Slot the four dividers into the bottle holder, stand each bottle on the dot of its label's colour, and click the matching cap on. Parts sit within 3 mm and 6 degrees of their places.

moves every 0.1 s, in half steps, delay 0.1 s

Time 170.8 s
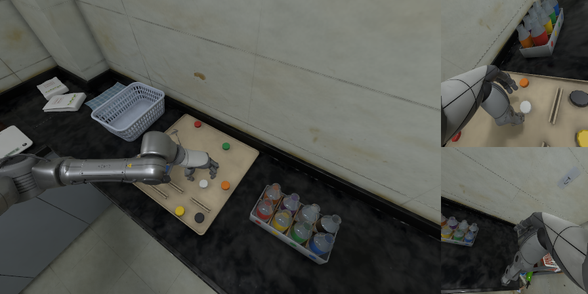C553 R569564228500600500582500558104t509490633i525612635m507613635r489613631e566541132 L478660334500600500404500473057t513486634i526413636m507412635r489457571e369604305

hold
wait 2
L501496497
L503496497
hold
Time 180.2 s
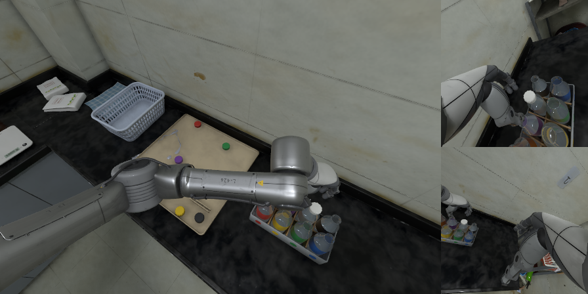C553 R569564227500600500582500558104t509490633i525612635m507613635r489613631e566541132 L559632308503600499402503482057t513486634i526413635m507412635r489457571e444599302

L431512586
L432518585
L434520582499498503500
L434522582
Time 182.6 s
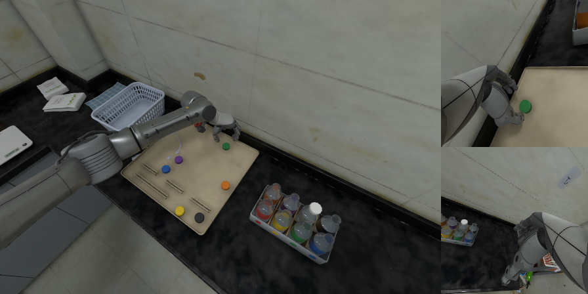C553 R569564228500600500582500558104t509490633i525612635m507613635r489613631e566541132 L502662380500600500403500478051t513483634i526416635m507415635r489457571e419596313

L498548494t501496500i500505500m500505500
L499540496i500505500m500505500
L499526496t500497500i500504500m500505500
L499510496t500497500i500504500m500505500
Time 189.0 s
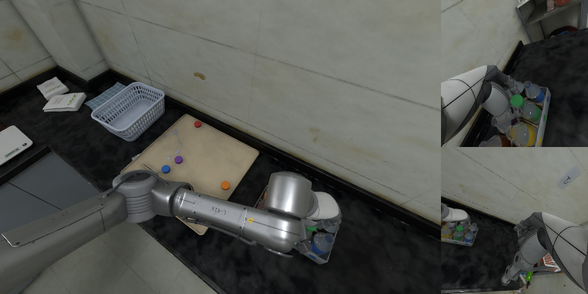C553 R569564227500600500582500558104t509490633i525612635m507613635r489613631e566541132 L558638285503600498402502482026t515472634i526431635m506430635r489453560e446608294

L497508499t498473491
L497510499t498473491
L497514499t498473491
L497516499t498473491
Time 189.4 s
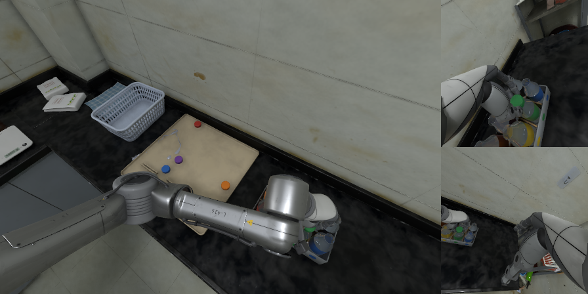C553 R569564227500600500582500558104t509490633i525612635m507613635r489613631e566541132 L558641285503600498402502482026t515472634i526431635m506430635r489453560e446609294

L497516499t497473491
L497514499t497473491
L497514499t497473491
Lt497473491
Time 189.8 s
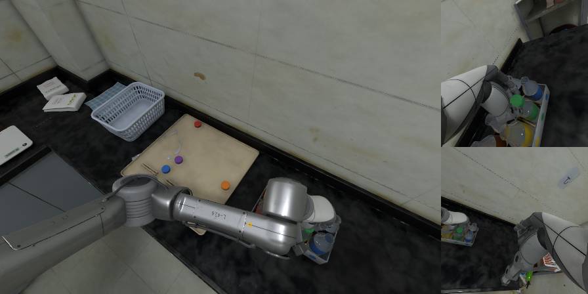C553 R568563227500600500582500558104t509490633i525612635m507613635r489613631e566541132 L558643285503600498402503482025t515472634i526431635m506430635r489453560e446610293

Lt497473491
Lt497473491
Lt497476492i498512496m500511496
L496506500t498489497i499506498m500505498
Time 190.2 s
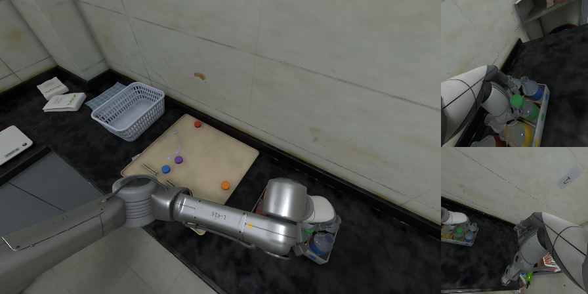C553 R569564227500600500582500558104t509490633i525612635m507613635r489613631e566541132 L559643285503600498402503482025t515472634i526431635m506430635r489453560e446610293

L496500500t500500501i500499500m500500501
Lt500499500m500499500
L498500501t500499500i500499500m500499500
Lt500500499i500499500m500499499
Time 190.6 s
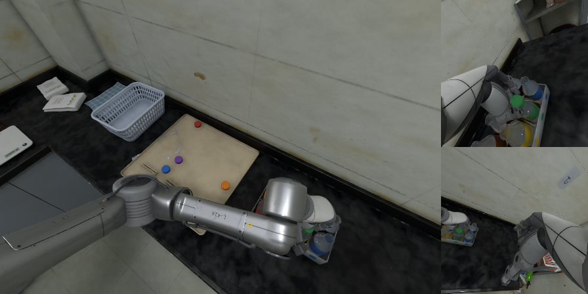C553 R569564228500600500582500558104t509490633i525612635m507613635r489613631e566541132 L559643285503600498402502482029t514475634i526430635m506429635r489453560e446610293

Lt500501500i500498500m500498500
Lt499504499i500493500m500494500r500501502
Lt499508500i500490500m500490500r500502505
L497498499t499509500i500488500m501489500r500503507
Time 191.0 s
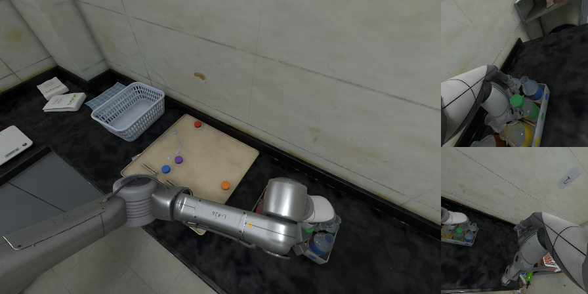C553 R569564227500600500582500558104t509490633i525612635m507613635r489613631e566541132 L559643285503600498402502482037t514477633i526425635m506424635r489454562e446610293

Lt499508500i500490500m501490500r500502507
L497488499t499504500r500501505
L497472499r500500503
L487454505
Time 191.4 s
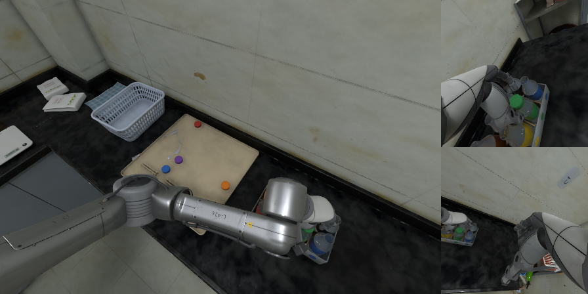C553 R569564227500600500582500558104t509490633i525612635m507613635r489613631e566541132 L558642285503600498402502482057t513486634i526413635m507412635r489457570e446609294

L473442513500502500500r500500501
L450440526500504500500
L426448542500504500500
L410462551501504502500
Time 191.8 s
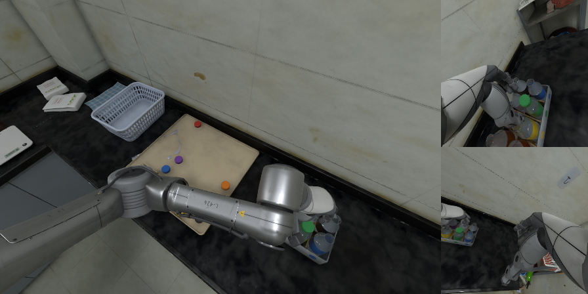C553 R569564227500600500582500558104t509490633i525612635m507613635r489613631e566541132 L551630289503600499401503483058t513486634i526413635m507412635r489457571e438605301

L405472553501506502500e416480548
L403478553499508503500
L403482553499508503500
L403486553499508503500
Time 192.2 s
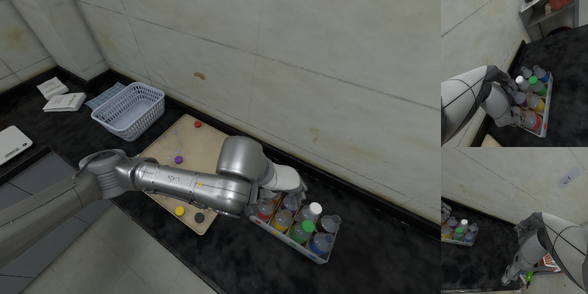C553 R569564228500600500582500558104t509490633i525612635m507613635r489613631e566541132 L531625300503600499401503488058t513486634i526413635m507412635r489457571e418602310

L401488554499508503500
L401490554499508503500
L403492553501508502500
L403494553501508502500
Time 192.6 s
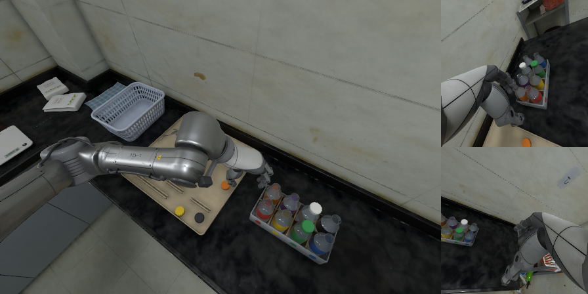C553 R569564228500600500582500558104t509490633i525612635m507613635r489613631e566541132 L510622312502600499400502494058t513486634i526413635m507412635r489457571e396596315

L402494552499510503500
L400496552499510503500
L401500554501508502500
L403502553501508502500
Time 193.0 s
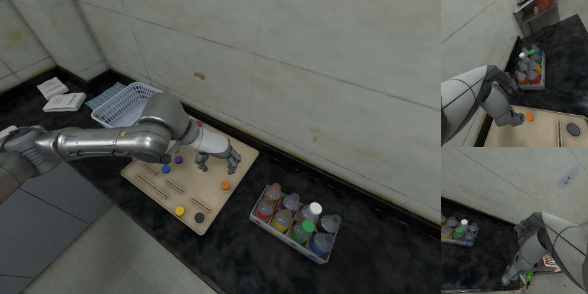C553 R569564228500600500582500558104t509490633i525612635m507613635r489613631e566541132 L489622323502600499400502500058t513486634i526413635m507412635r489457571e375586315

L405506553501508502500
L404512551499508503500
L406518550499508503500
L408526549501506502500e446482478
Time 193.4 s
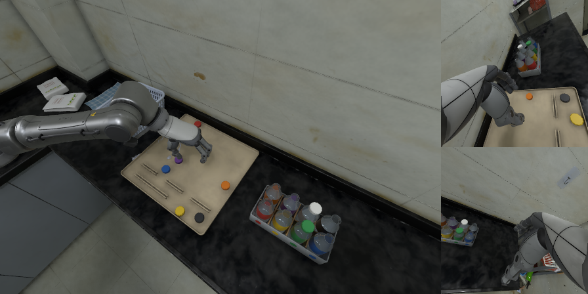C553 R568564228500600500582500558104t509490633i525612635m507613635r489613631e566541132 L469624335501600499400501507058t513486634i526413635m507412635r489457571e358577311

L410534549501506502500
L414546545
L422558542501504502500
L434574535501504502500
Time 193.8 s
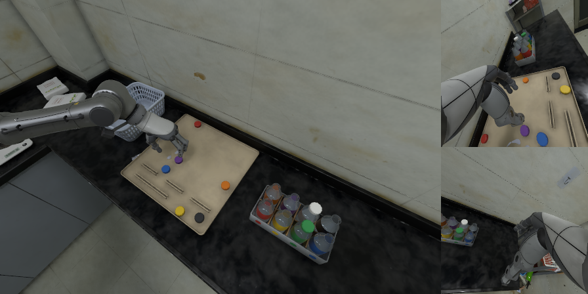C553 R568564228500600500582500558104t509490633i525612635m507613635r489613631e566541132 L450633345501600499401501510058t513486634i526413635m507412635r489457571e348577306

L448586527
L464586517
L478576509
L490558502503502501500
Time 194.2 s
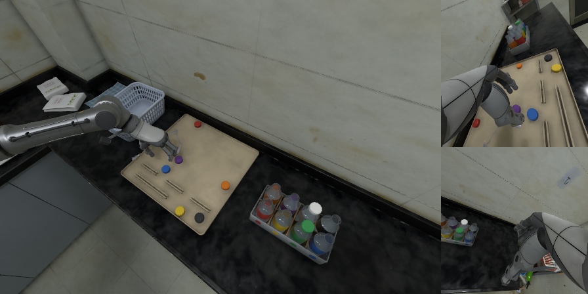C553 R568564228500600500582500558104t509490633i525612635m507613635r489613631e566541132 L439651351501600499401501512058t513486634i526413635m507412635r489457571e348586303

L496540500
L497520499
hold
hold
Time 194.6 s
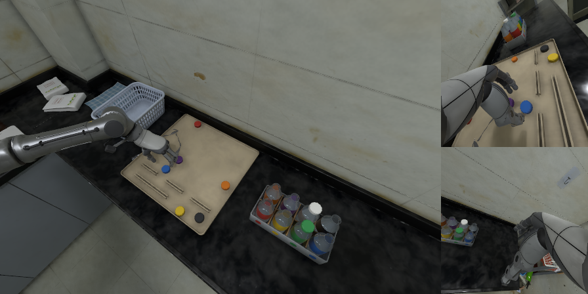C553 R569564228500600500582500558104t509490633i525612635m507613635r489613631e566541132 L439659352500600500401500513058t513486634i526413635m507412635r489457571e349589302

hold
hold
L501498497
L502498495
hold
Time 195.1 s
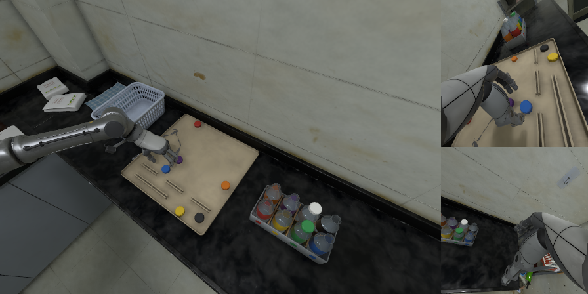C553 R569564228500600500582500558104t509490633i525612635m507613635r489613631e566541132 L439659351500600500401500513058t513486634i526413635m507412635r489457571e349590302

L500496496
hold
hold
L499510498t500499500i500501500
L497526497t501495500i500504500m500504500
